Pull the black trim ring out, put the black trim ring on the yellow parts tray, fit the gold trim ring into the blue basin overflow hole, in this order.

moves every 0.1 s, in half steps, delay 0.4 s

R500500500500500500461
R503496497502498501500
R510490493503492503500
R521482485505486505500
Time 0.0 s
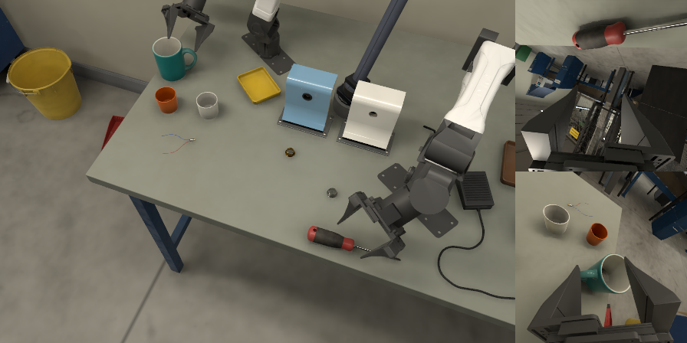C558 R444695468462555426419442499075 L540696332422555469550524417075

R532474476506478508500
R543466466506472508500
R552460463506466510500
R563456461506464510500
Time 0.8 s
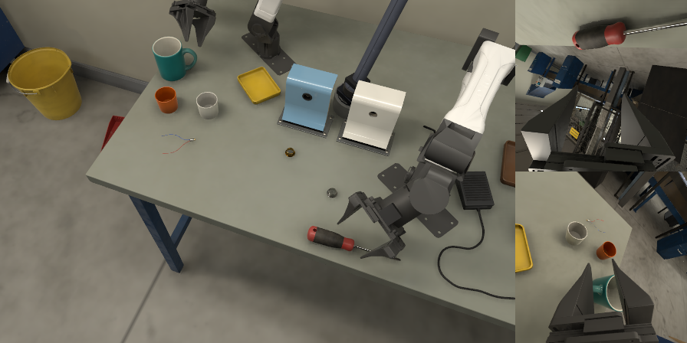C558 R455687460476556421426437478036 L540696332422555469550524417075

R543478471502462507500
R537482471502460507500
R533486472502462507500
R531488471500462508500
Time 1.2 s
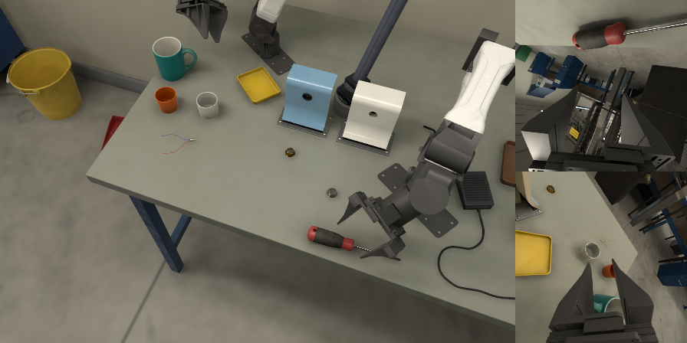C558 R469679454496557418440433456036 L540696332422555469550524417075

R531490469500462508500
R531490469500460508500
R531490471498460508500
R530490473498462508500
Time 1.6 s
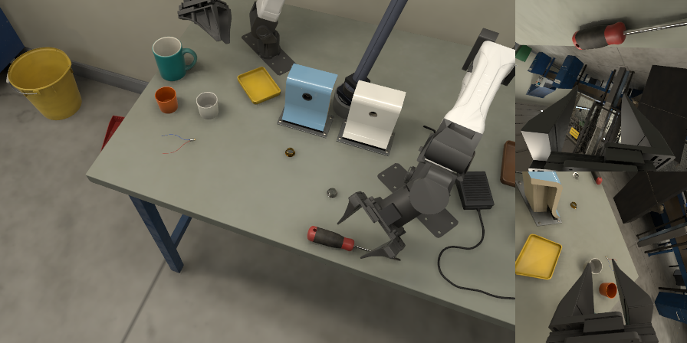C558 R475676449512558419455431444036 L540696332422555469550524417075

R535490472498462508500
R537490473498462508500
R537490473498462508500
R536494475498462508500
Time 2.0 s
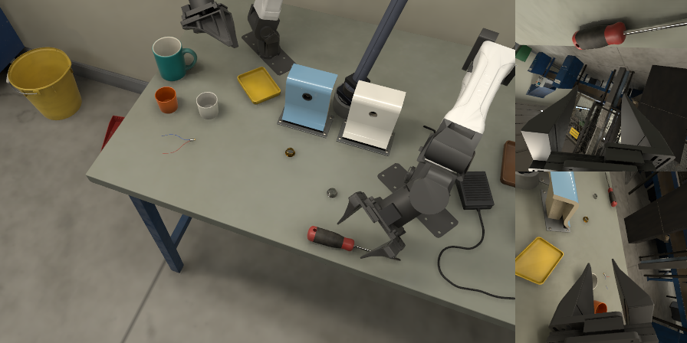C558 R482674443531558425475428435036 L540696332422555469550524417075

R536498475498462508500
R531506471498462506500
R524514465500462508500
R523522463500460508500
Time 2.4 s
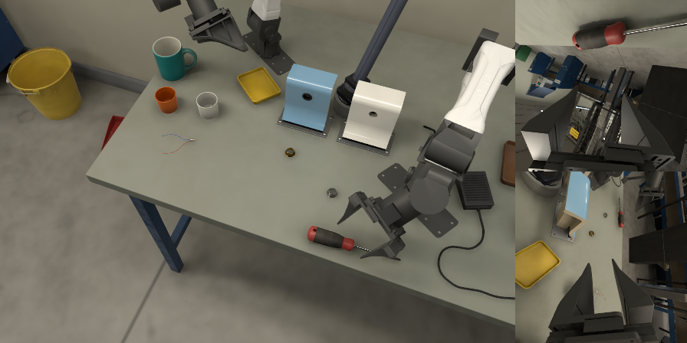C558 R489672438547558434496426432036 L540696332422555469550524417075

R525524461500460508500
R527528462500460508500
R529530462498460508500
R535534464498460506500
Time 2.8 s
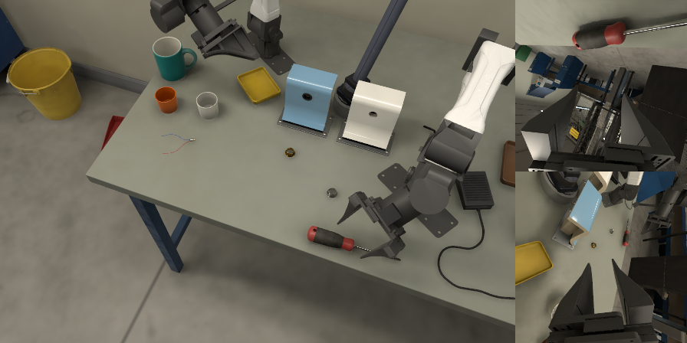C558 R495674432560560447517426435036 L540696332422555469550524417075

R537538463498460506500
R541540466498462506500
R545540467498462508500
R550542470498460506500
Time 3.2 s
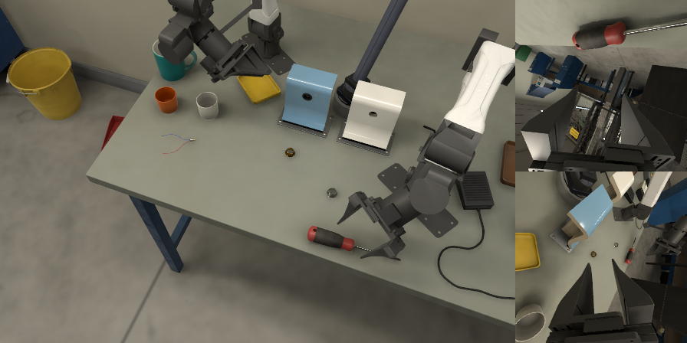C558 R502680424570563467540427445036 L540696332422555469550524417075

R552546471498460506500
R550548477498464506500
R547542482499468504500
R535532487499474504500
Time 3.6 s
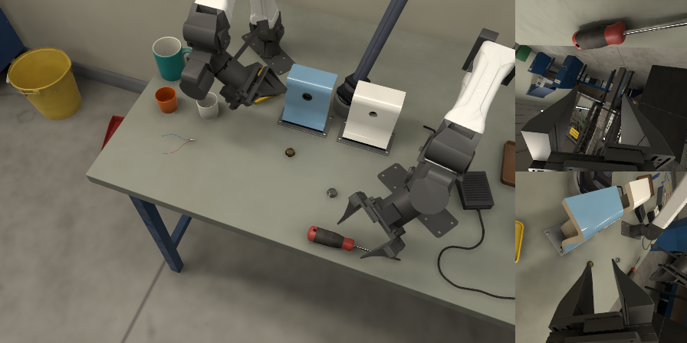C558 R509686418574565483554428456036 L540696332422555469550524417075

R525524490498482501500
R516516496499490502500
R506510500500494500500
hold
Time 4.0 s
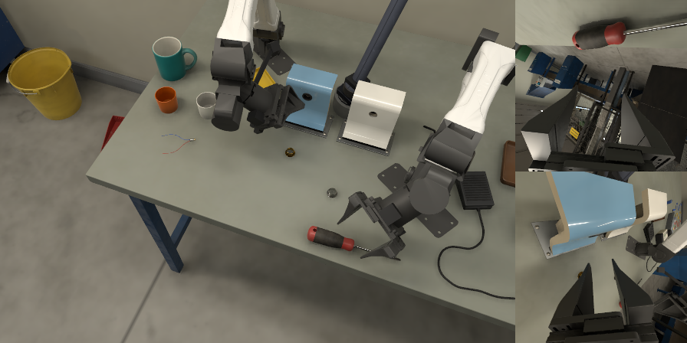C558 R519694414574567500564429471036 L540696332422555469550524417075

hold
R502500499
hold
hold
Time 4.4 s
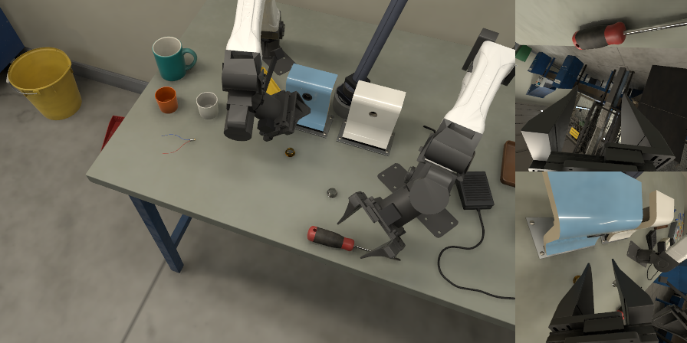C558 R521697414574568504566429475036 L540696332422555469550524417075

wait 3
R504496507501502498500
R508492517501502496500
R510488530504502495500
R511488534504502495500
R512490532504502495500
R508492525503504497500
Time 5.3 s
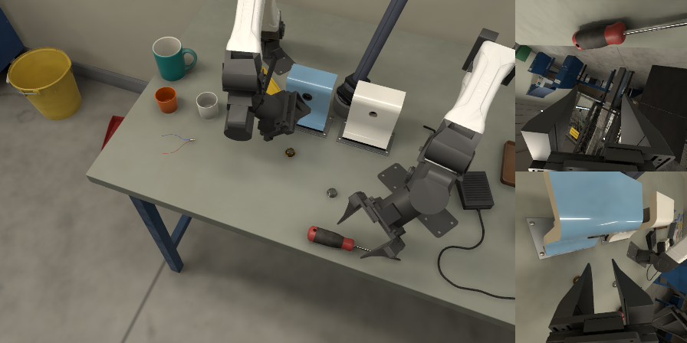C558 R522697414574567504566429475036 L540696332422555469550524417075

hold
hold
R501498502
hold
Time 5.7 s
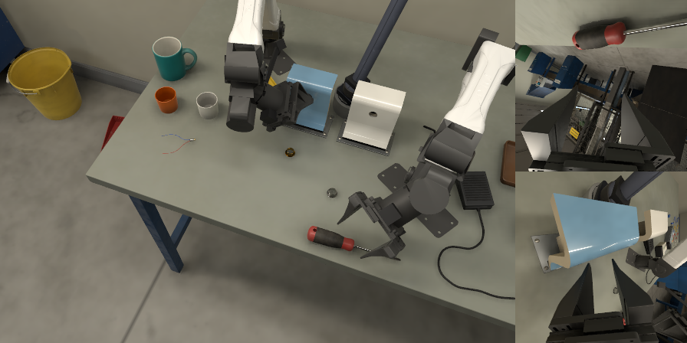C558 R523695421576565505563428472036 L540696332422555469550524417075

R502498501
hold
hold
hold
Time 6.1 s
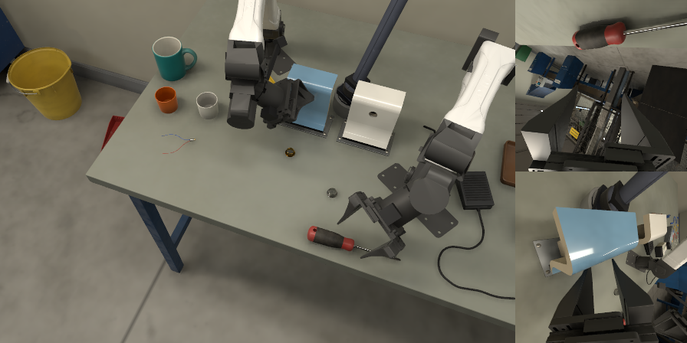C558 R524695422576565505563428471036 L540696332422555469550524417075

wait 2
R499500504501500498500
R497502510501498496500
R503498513
R504494514502498499500
R504494514
R504494516507500498500
R504494516509500498485
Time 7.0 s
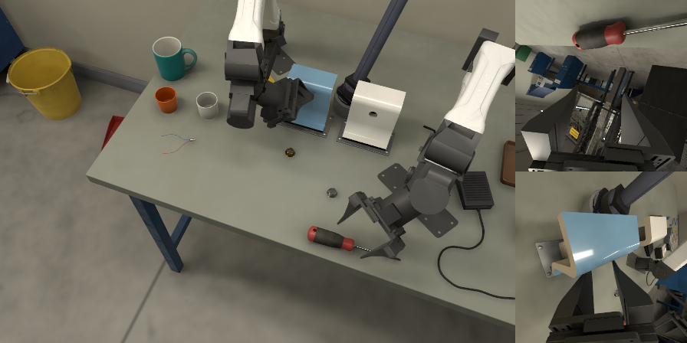C558 R524695423577564506563427472036 L540696332422555469550524417075

hold
R504494516
R506492516507498498495
hold
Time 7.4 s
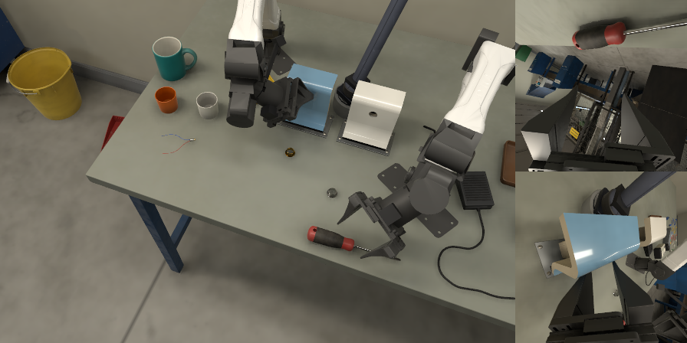C558 R524695423577564506563427473036 L540696332422555469550524417075

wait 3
R497498495498500499500
R492504477488502499500
R491508464483502501500
R487510457479502502500
R486510454
R485510456
R489510466483502501500
hold
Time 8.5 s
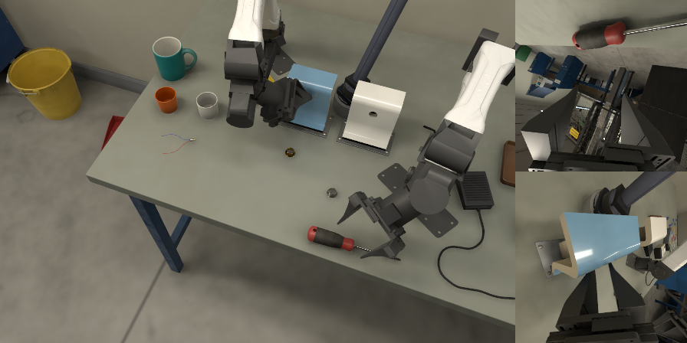C558 R523695422577564504563427473024 L540696332422555469550524417075

hold
hold
R495498503501502504500 L495496505501502496461
R487494509504506509500 L487492511502506494500
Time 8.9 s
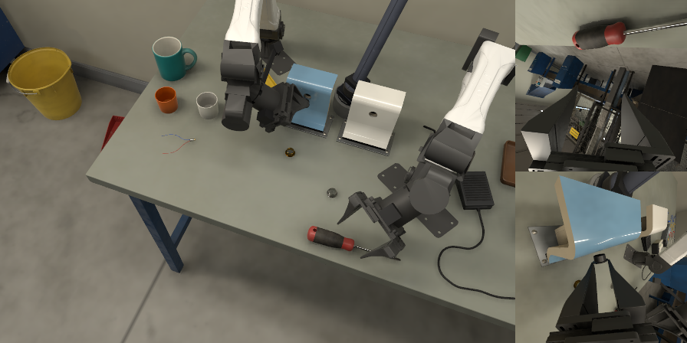C558 R521696417576565498563425478024 L540696332422555469550524417075

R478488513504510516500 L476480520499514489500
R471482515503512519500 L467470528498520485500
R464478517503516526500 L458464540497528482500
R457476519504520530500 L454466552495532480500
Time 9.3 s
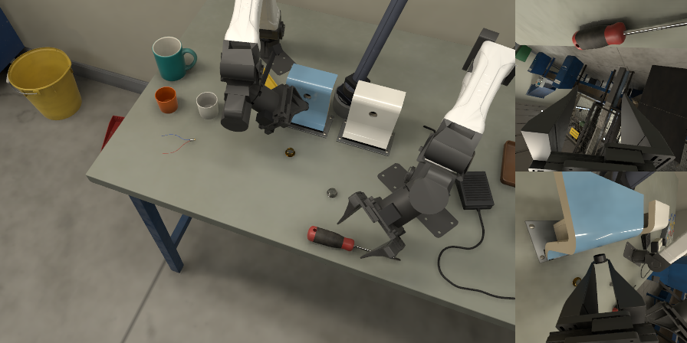C558 R521696417575566498564427478024 L539696332423557470550524417064

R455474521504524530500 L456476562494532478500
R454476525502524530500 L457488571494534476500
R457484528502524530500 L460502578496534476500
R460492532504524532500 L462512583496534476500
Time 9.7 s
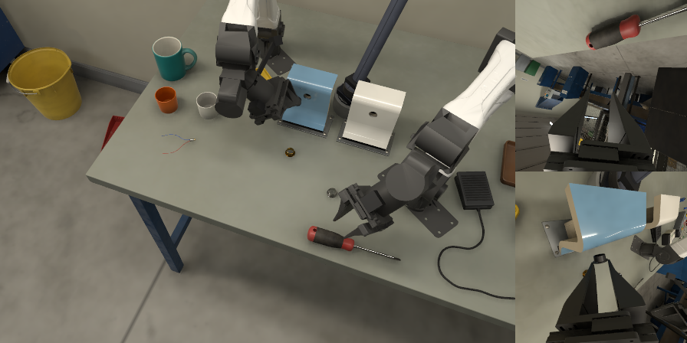C558 R515694419566575493571436472024 L533691337425562479541519411036

R464502540504524532500 L468518585496534478500
R469512545504524530500 L473520584494534478500
R471522552506526531500 L473526584493534479500
R473528553506524531500 L473534584493534479500
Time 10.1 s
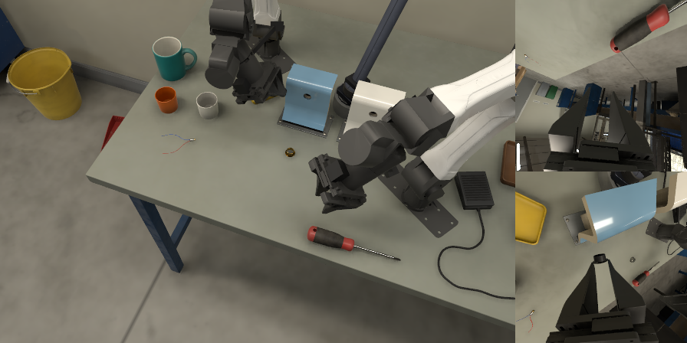C558 R506689422547587485577451459024 L524688351432573493522511403036

R477534560504524530500 L473544588493534479500
R484538564504524530500 L475548591493534479500
R487546575504524530500 L481552592491534479500
R489552578502524530500 L488554588491532481500
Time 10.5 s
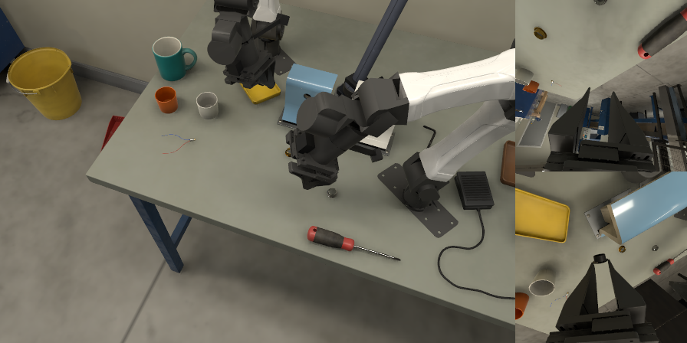C558 R500691431524595482578469445024 L518692367443582504501505400036

R488554573501522527500 L496552580490530483500
R491550562502518523500 L503548571492526485500
R492538543501514517500 L504536553493520488500
R494526529499510510500 L505524535494512492500
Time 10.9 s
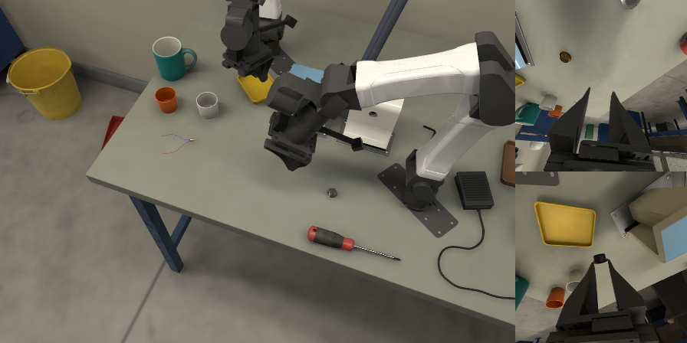C558 R496700445498598482571489431024 L513703387458590512476502403036

R496514515 L503512519497506497500
R498506508499502502500 L502506507
R499502502
hold
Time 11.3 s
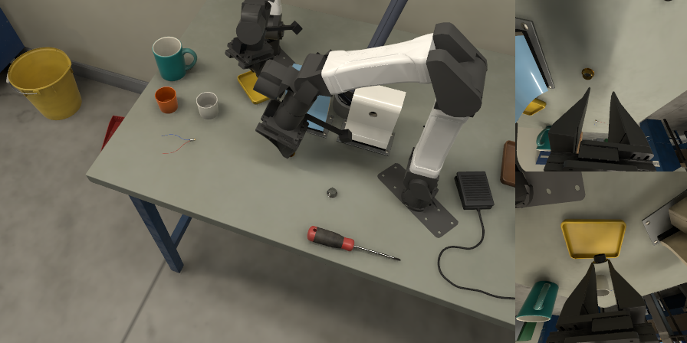C558 R494709456482597484564499423024 L513712400469594513461500408036

L500504500
hold
hold
L500502500
hold
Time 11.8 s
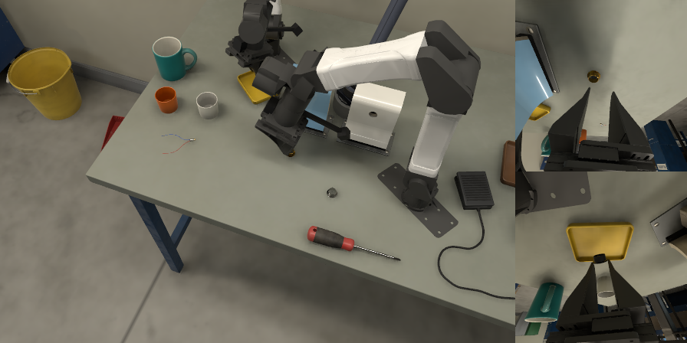C558 R494710457481597484563499422024 L513712402470594513459500409036

hold
R500510500502500501500 L505508505501500498500
R500518500 L509516511
R498530499 L512524516503502497500
R496536499 L513528520503502497500
R499536498502500499500 L508526515
R499530498 L506524510501500498500
R498520499 L503518503
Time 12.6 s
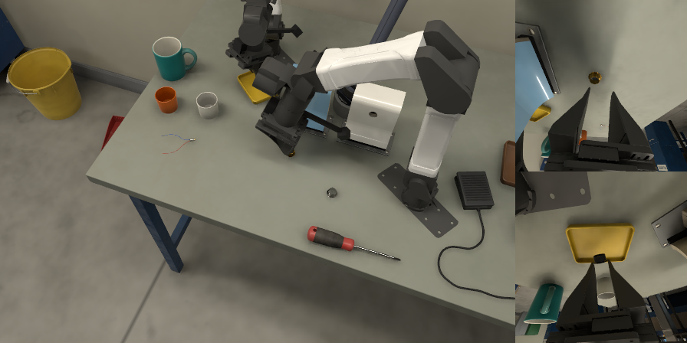C558 R494712457481597484563500422024 L514714403471595514459501409036

R499512502500500500510 L504514501
R500506500
L502506501
hold
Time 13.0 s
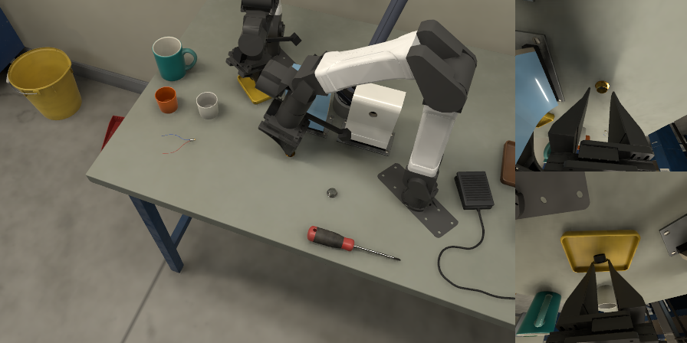C558 R493718457481597485563500422024 L516718405472595515459502409036

R501504502
hold
hold
hold
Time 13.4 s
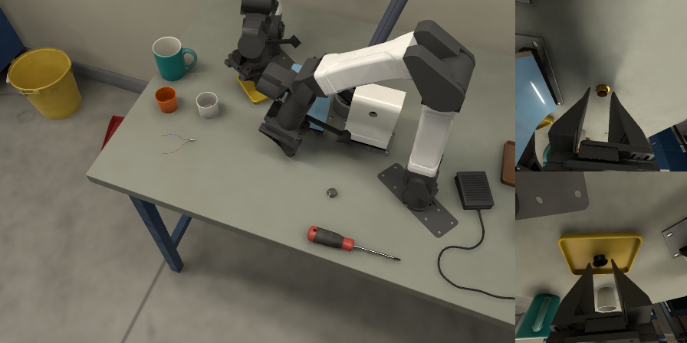C558 R493719457481597485563500422034 L516719405472595515459502409036

L502504501501500498464
hold
hold
hold
hold
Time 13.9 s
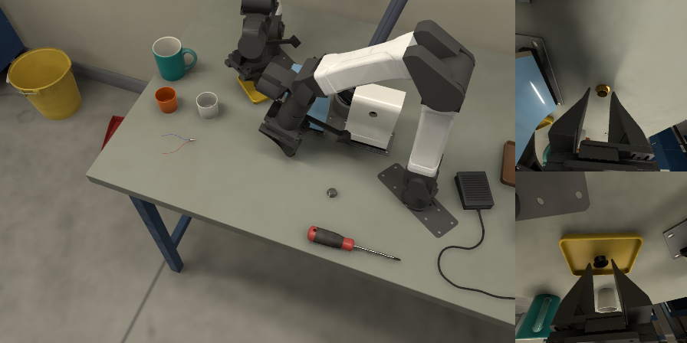C558 R493719457481597485563500422034 L516719405472595515459502409036

hold
L499494498500500500500
R500500500 L498482493499500502500
R500492500 L494468492498502506500
R500482500 L488458490495506509500
R502468492499502496500 L488450490492510514500
R507458483501506490500 L493448490490512520500
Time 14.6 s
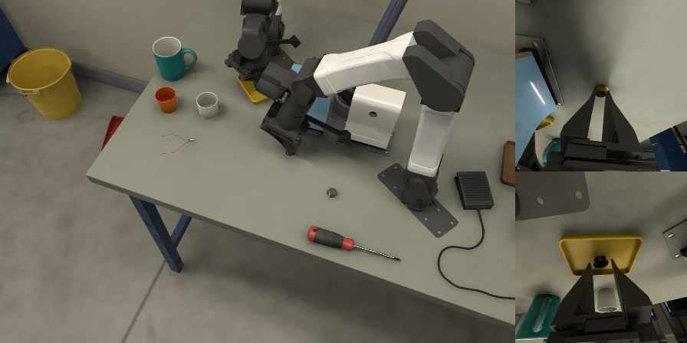C558 R493719457481597485563500422034 L516719405472595515459503409018

R512450472501510482500 L497450487487516523500
R516444463501512475504 L497454487484520527500
R518444449500514471500 L500458485484520529500
R520448437501516467500 L502456484483518531500
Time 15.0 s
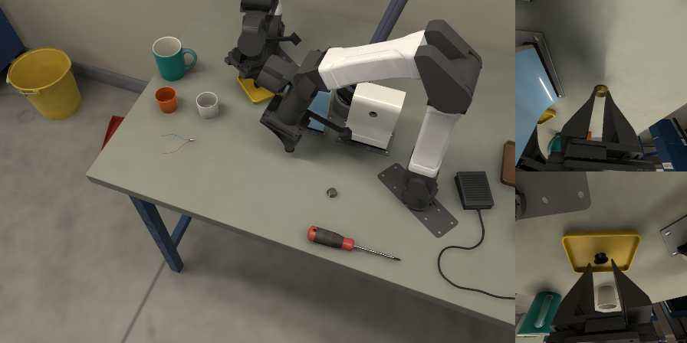C558 R493716457482597486562500422034 L514713404468594513455497411018

R517454432499516465500 L502458486483520531500
R515456431499516465500 L501460488483520531500
R515458430499516465500 L501462490484520529500
R518460426499516465500 L502464492484520529500
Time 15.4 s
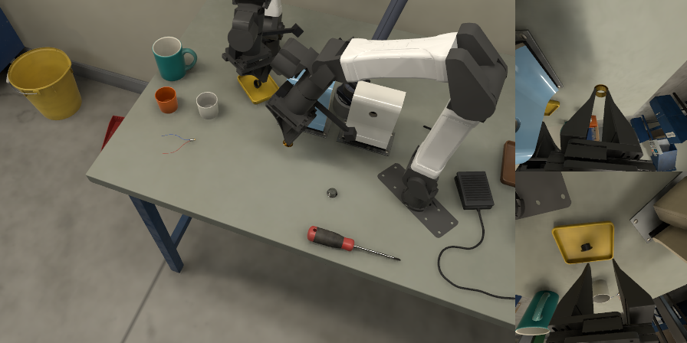C558 R497705448499599488554490417038 L514702401451587509446478418018

R516466428498518464500 L502466492483520531500
R513470429498518464500 L504466493481520530500
R512472428499516465500 L505466495481520530500
R512472428499514465500 L505466497484520529500
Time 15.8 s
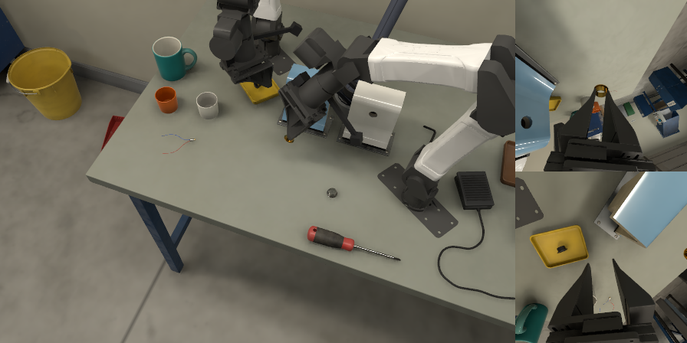C558 R500697437519597487543480412038 L514695398438578507443460428018

R510472426500516463500 L505466497484520529500
R513472425500516463500 L506464500481520530500
R513476425502514463500 L508466502481518530500
R512478428501512465500 L508468500483516531500
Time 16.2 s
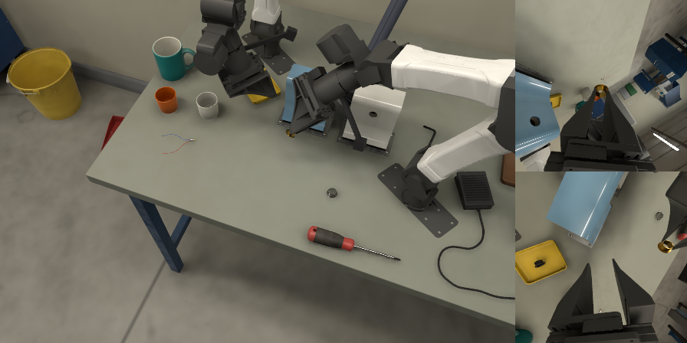C558 R503690421542589483525470408038 L515688397423563508444439444018

R508484434503512468500 L509470498484514527500
R507488444504510472500 L509474498487512523500
R504492457501508480500 L506480500491508516500
R502494471501504488500 L504488499495506511500
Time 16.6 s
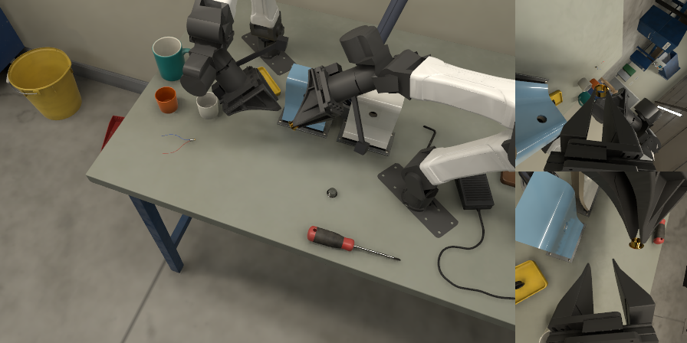C558 R506685408559577479510467406038 L517682397414550511450424458018

R502496484500502492500 L504494501496504507500
hold
hold
hold
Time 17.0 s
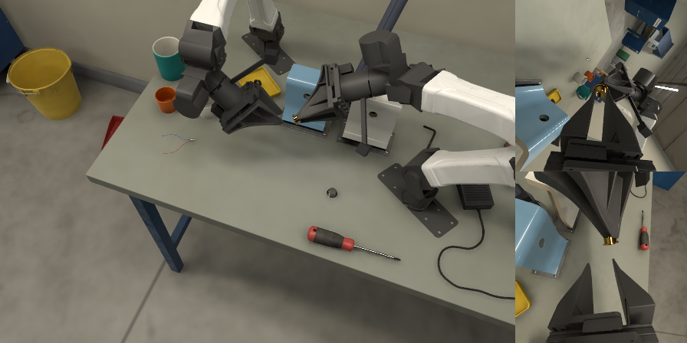C558 R507683398571565475497468405038 L518677396408537514460414468018

hold
L500498500
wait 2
R505498495499500502500
R508494494498500506500
R515490492495500509500
R520484489495500509500
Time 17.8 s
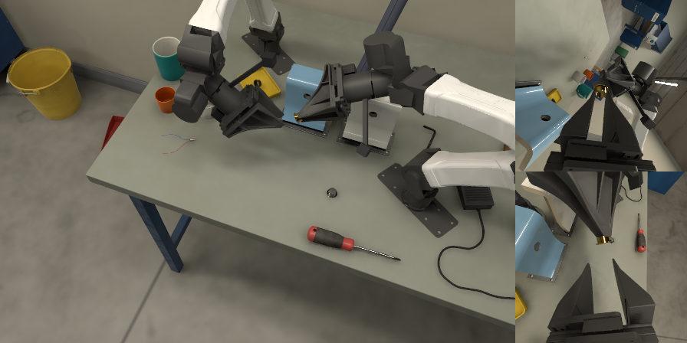C558 R507682396573563475495468405038 L519677396408535515462412471018

R519484491496498507500
R514490494498498506500
hold
hold
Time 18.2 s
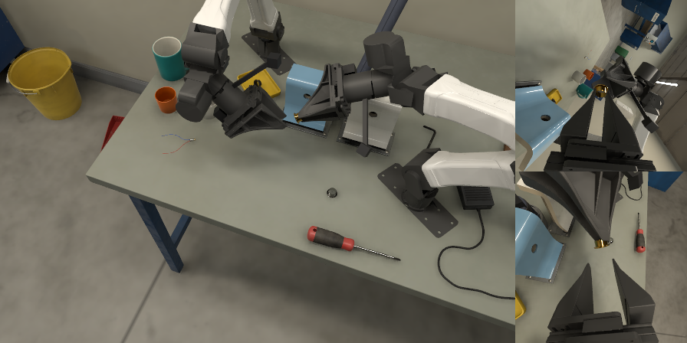C558 R509681394571566474496467406038 L519677396408535515462412471018

hold
hold
hold
hold
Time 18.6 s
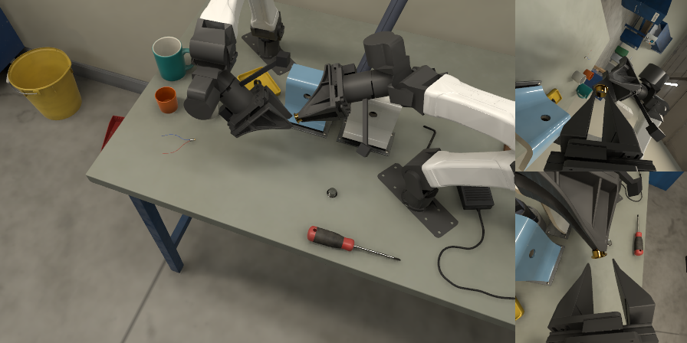C558 R512680393569567474498466406038 L519677396408535515462412471018

R504496501
R506496502500500500500
R508496502
R510496503
R510496503
R508496502
R505498504
hold
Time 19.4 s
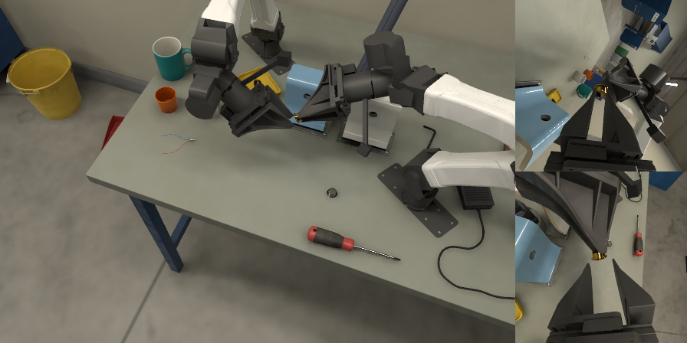C558 R513680394570567474498466406038 L519677396408535515462412471018

hold
hold
hold
hold
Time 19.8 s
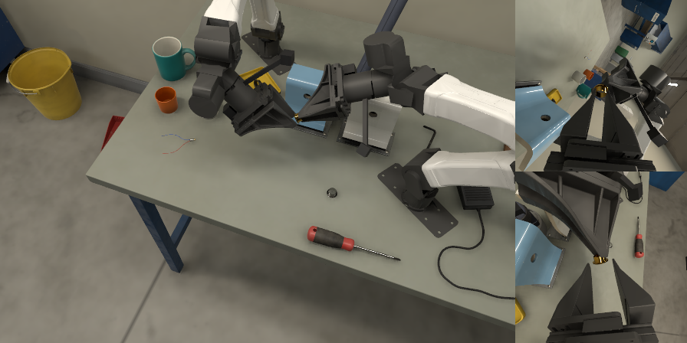C558 R514680394570567475498466406038 L519677396408535515462412471018

hold
R502498501499500502483
hold
hold
R502498501500500500495
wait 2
R504494501498500499517
